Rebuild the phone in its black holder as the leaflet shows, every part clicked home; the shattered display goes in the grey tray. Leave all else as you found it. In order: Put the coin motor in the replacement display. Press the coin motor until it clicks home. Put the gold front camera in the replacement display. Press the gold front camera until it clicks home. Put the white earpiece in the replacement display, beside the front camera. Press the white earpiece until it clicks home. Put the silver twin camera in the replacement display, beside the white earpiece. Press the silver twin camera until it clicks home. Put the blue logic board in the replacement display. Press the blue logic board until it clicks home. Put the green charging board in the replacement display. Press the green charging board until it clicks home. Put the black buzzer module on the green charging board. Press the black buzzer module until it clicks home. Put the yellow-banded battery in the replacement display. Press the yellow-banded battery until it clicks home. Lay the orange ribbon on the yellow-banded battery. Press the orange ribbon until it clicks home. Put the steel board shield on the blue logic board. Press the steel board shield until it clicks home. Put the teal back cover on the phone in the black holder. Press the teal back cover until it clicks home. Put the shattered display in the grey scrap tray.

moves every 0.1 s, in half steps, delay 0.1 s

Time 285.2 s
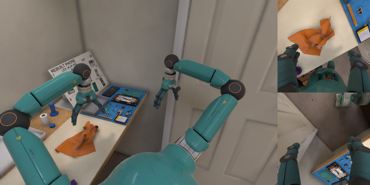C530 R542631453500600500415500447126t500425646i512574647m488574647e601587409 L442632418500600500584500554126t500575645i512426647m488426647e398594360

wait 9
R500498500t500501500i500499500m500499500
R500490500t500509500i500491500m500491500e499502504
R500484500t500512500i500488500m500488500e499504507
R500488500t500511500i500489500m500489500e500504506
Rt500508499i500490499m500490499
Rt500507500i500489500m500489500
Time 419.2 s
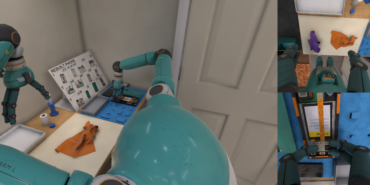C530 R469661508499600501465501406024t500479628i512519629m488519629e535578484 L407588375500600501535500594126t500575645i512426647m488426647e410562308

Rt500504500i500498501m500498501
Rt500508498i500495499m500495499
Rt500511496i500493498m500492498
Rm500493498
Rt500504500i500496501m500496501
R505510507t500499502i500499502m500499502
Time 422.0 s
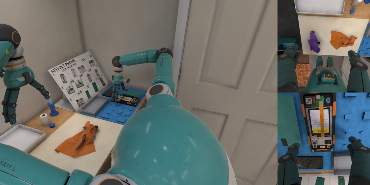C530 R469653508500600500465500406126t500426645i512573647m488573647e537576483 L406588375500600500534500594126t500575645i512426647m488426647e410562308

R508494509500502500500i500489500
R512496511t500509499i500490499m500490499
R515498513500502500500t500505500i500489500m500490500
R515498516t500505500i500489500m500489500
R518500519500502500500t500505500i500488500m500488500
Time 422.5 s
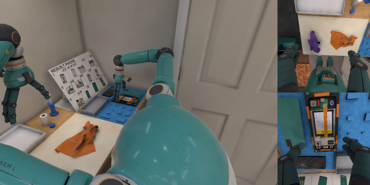C530 R472652511500600500464501407096t500442645i512555647m488555647e539575483 L406588375500600500534500594126t500575645i512426647m488426647e410562308

R521502521t500506500i500489500m500489500
R523502523500502500500t500507500i500489500m500489500
R523502523500502500500t500508500i500495500m500490500
R524504524500502500500t500509500i500495500m500495500
R524506524500502500500t500509500i500496500m500496500
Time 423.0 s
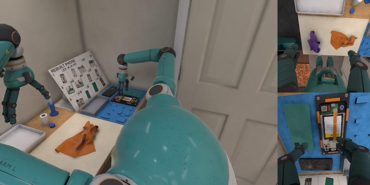C530 R477652517500600500462500407072t500451646i512541647m488540647e541574482 L406588375500600500534500594126t500575645i512426647m488426647e410562308

R524506524t500509500
R524504524500504500500t500509500i500490499m500489499
R523506523t500502500i500499500m500499500
R521506521t500512498i500491499m500491499
R520506520500502500500t500499500i500503500m500504500
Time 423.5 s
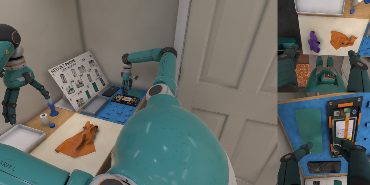C530 R484654523500600500460500408055t500462646i512534647m488533647e543574482 L406588375500600500534500594126t500575645i512426647m488426647e410562308

R518506519t500499500
R517508517
R515508516
R514508512500502500500t500499500
R511506509
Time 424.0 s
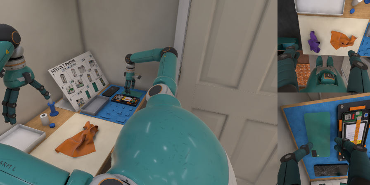C530 R489655528500600500459500409056t500463645i512536646m488536646e543574482 L406588375500600500534500594126t500575645i512426647m488426647e410562308

R508506509
R505506507
R503508503
R503506503
hold
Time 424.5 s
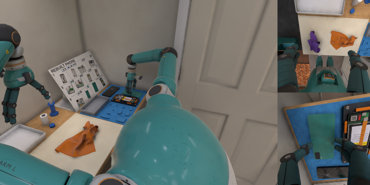C530 R490657530500600500459500409057t500462645i512536646m488536646e543575482 L406588375500600500534500594126t500575645i512426647m488426647e410562308

hold
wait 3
R500506500
R501512498
R501512498
R500508500
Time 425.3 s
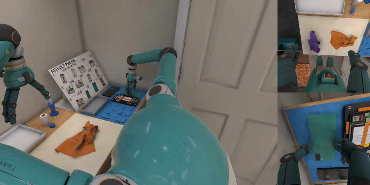C530 R490659530500600500459500409057t500462645i512536646m488536646e543575482 L406588375500600500534500594126t500575645i512426647m488426647e410562308

R500506500
hold
hold
hold
R502502501
hold
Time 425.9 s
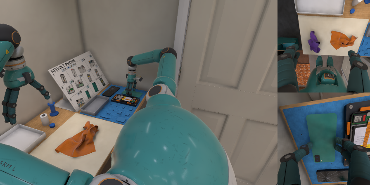C530 R491660530500600500459500409057t500462645i512536646m488536646e542575482 L406588375500600500534500594126t500575645i512426647m488426647e410562308

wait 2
Rt500505500i500495500m500495500
hold
Rt500505500
Rt500505500i500501500m500495500
Rt500502500i500499500m500499500
Rt500505499i500496499m500496499
Rt500506499
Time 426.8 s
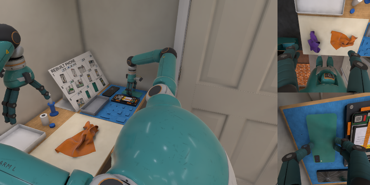C530 R491660530500600500459500409051t500466646i512534646m488534646e542575482 L406588375500600500534500594126t500575645i512426647m488426647e410562308

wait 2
R500492500
R498482499
R495476488
R488476474501498498500
R480478459501496498500
R474480445500494500500
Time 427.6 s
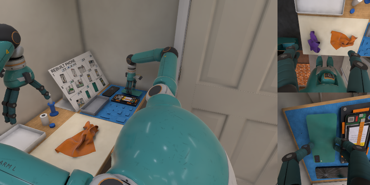C530 R489655526501600501459501409051t500466646i512534646m488534646e545573481 L406588375500600500534500594126t500575645i512426647m488426647e410562308

R470486437499494502500
R471494435500494500500
R473500442500496500500
R477504451500496500500
R485510466
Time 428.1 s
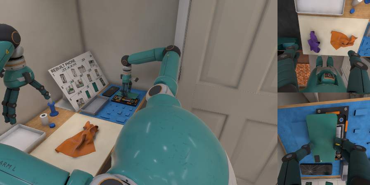C530 R482653511500600501464501407051t500466646i512534646m488534646e546571480 L406588375500600500534500594126t500575645i512426647m488426647e410562308

R492514479497498500500
R497510492
hold
R500500500
hold
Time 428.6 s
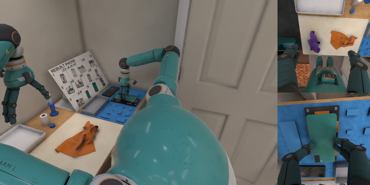C530 R480655506500600500465500406051t500466646i512534646m488534646e546572480 L406588375500600500535500594126t500575645i512426647m488426647e410562308

hold
R500504500
R498506499
R498506499
R500504500502500501500
hold
